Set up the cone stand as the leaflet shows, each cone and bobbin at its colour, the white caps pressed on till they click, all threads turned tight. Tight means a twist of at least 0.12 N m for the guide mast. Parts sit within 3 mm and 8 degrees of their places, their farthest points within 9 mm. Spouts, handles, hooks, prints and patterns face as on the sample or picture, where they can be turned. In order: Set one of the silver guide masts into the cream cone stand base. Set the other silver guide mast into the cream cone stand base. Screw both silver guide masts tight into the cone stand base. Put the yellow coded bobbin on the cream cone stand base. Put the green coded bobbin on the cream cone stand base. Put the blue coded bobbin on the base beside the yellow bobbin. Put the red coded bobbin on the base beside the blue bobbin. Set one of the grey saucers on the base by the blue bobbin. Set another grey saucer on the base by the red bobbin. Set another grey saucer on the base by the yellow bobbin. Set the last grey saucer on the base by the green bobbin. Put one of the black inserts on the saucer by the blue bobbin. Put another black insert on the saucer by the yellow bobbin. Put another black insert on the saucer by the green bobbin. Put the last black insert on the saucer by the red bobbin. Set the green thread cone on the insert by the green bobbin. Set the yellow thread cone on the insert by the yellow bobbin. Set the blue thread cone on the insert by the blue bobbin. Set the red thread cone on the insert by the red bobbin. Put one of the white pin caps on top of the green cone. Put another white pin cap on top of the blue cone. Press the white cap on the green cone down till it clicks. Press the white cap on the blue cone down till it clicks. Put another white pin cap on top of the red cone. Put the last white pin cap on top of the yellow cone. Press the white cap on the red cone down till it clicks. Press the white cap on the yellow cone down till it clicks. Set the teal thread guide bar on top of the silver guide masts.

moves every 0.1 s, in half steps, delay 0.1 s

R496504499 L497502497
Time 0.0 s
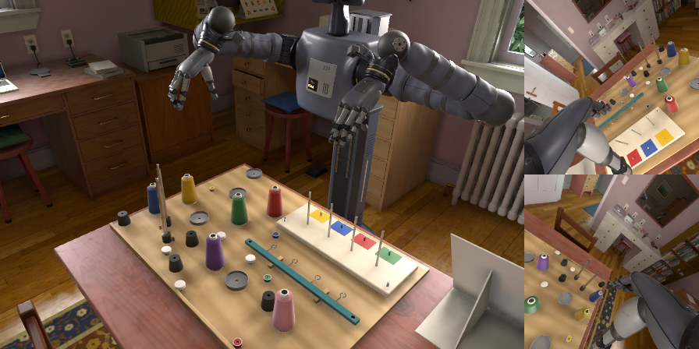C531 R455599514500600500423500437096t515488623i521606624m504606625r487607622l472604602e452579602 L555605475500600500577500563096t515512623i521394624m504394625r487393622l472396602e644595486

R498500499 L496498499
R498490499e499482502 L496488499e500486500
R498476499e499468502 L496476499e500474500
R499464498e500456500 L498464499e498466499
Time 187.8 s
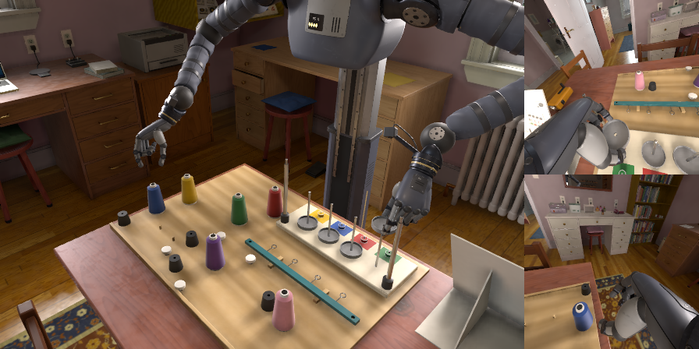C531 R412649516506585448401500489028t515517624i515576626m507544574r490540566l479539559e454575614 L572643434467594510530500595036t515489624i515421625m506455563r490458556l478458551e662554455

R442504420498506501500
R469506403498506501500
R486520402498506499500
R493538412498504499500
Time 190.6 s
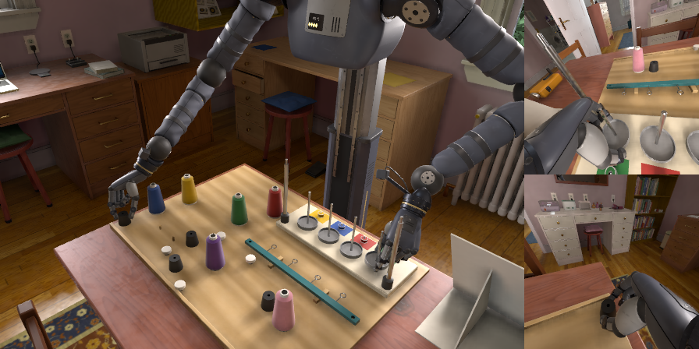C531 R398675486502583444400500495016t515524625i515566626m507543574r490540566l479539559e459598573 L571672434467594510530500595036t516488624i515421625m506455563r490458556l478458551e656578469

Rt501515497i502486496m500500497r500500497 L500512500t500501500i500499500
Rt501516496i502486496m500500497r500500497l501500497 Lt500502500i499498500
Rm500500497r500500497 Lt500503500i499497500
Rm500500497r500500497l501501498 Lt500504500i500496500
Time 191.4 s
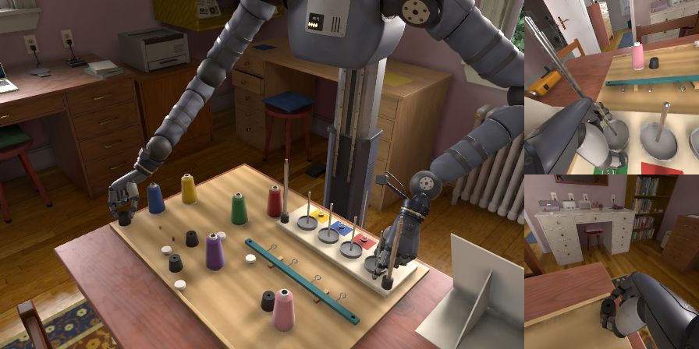C531 R398676486502583444400500495014t515525624i515565625m507544567r490540559l479539554e459598573 L571674434467594510530500595049t516497624i515410626m506456567r490459559l478459553e655581470

R500492500t501515496m500500497l500501498 L500492500i500502500m500501505r500500502
R500476500 L500478500t498501500i500503500r500500502l501501504
R511452497500496500500m500501498r500501499l500501499 L500452500t500496500m500500502r500500502l500500502
R527436493500492500500e474470551 L502426501t501495500i500501500r500500502l500500501e524438461
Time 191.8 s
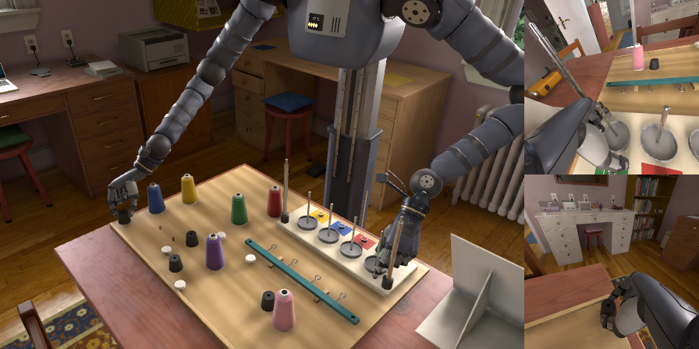C531 R398673486502583444400500496014t515525624i515565625m507544564r490541557l479540552e458598575 L571672433467594510530500595054t514502624i515409625m506457573r490460563l479461558e656579469

R550434492500482500500 L500408500r500500502e525422451
R568440489501470498500r499501499l500501500 L500402500e520412446
R575450485501462498500 L500398500
R572458484498462499500 L500398500
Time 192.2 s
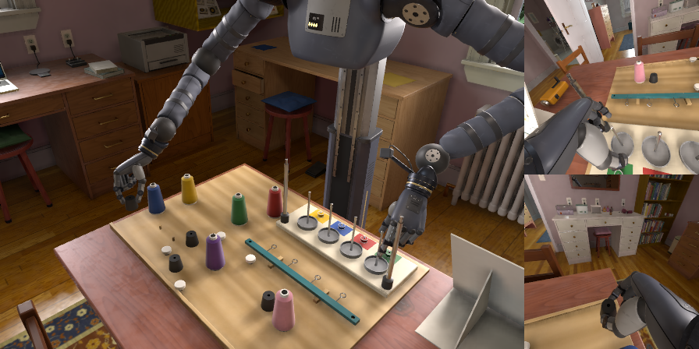C531 R408659485509583446402500483014t515525624i515565625m507545563r490542556l478541551e453591586 L571653433467594510530500595049t515497624i515410625m506456574r490460566l479461559e661564461

R562470487498466499500 L496416499
R551478490500472500500 L492440498e477416437
R545480490500474500500 L487452496e490452472
R550476488501472498500 L477456487e503490505
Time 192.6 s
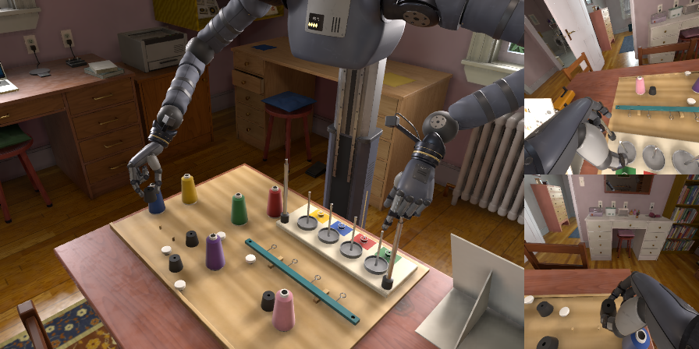C531 R422652482522583449409500459014t515525624i515565625m507545563r490542556l478542551e448584591 L571635433467594510530500595049t515497624i515410625m506456574r490460566l479461559e660544448

R562470487499468498500 L463458476e499502498
R562472489498468499500 L457466470e485506481
R547480491500474500500 L459480471e484520485
R534486491500482500500 L462492474e489542501
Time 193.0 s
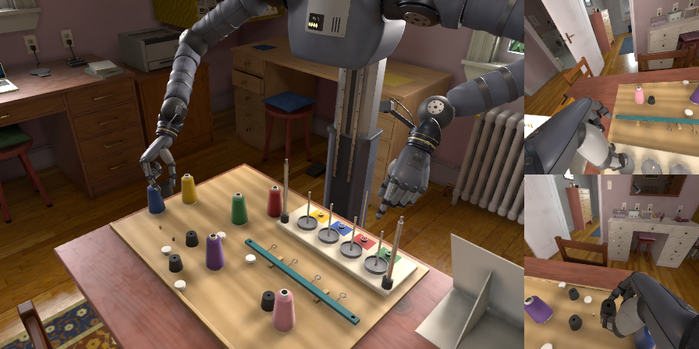C531 R435646480533583455420500440014t515525624i515565625m507545563r490542556l478542551e443578591 L564625429467594510530500595049t515497624i515410625m506456574r490460566l479461559e659543446

R531488493500484500500 L463494476500498500500e491554508
R531486495500484500500 L463494478e489560509
R542480492500476500500 L449494468e476590516
R560474487501468498500 L428494454e452618513
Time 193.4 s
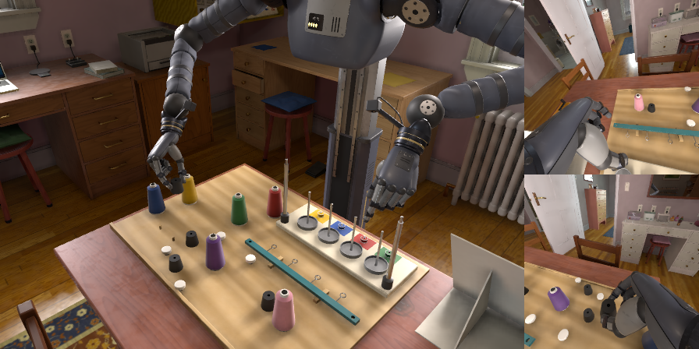C531 R442642479539583460428500430014t515525624i515565625m507545563r490542556l478542551e440574590 L556623424467594510529500596049t515497624i515410625m506456574r490460566l479461559e657554447

R572470484501462498500 L414496445e428612495
R574470483500462500500 L411500442
R574470484500462500500 L421506449
R578472484501460498500 L438510463
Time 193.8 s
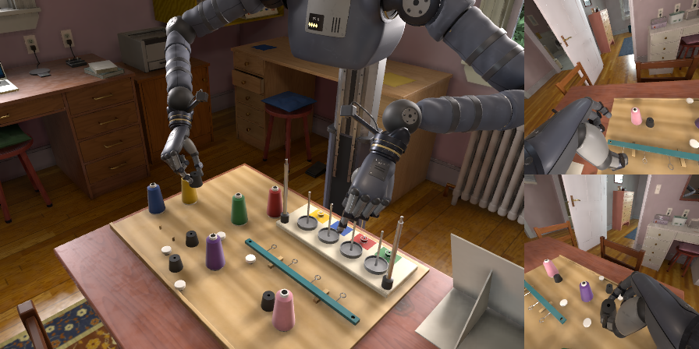C531 R457636476548583471448500414014t515525624i515565625m507545563r490542556l478542551e435567585 L540622413467594510530500596049t515497624i515410625m506456574r490460566l479461559e643577447

R580472484500460500500 L463516476
R580472484500462500500 L484522489
R582474483500462500500e484472441 L499518498
R580478482500460500500e488476436 L502510501
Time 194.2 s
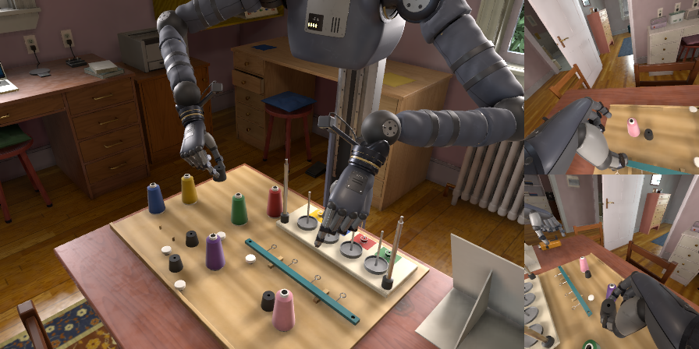C531 R474630474554583486475500403014t515525624i515565625m507545563r490542556l478542551e431562575 L530625407468594510530500595049t515497624i515410625m506456574r490460566l479461559e633585445

R580480482500460500500e494484436
R580482482501462498500
R582482483501462498500
R582482483500462500500
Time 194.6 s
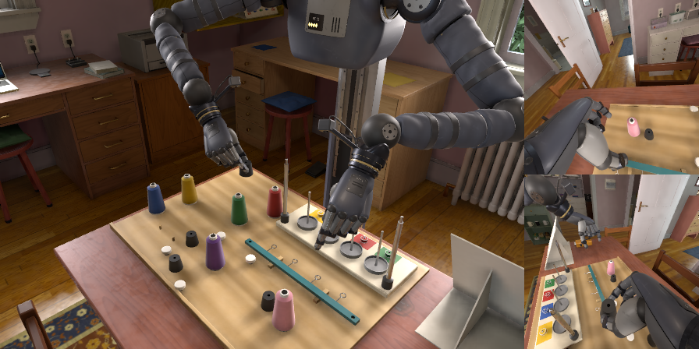C531 R491625471556583502503500400014t515525624i515565625m507545563r490542556l478542551e430559561 L530626407467594510529500596049t515497624i515410625m506456574r490460566l479461559e633585446

R582482483500462500500
R582484483500462500500
R582484483500462500500e525504424
R582482483500462500500e530502419
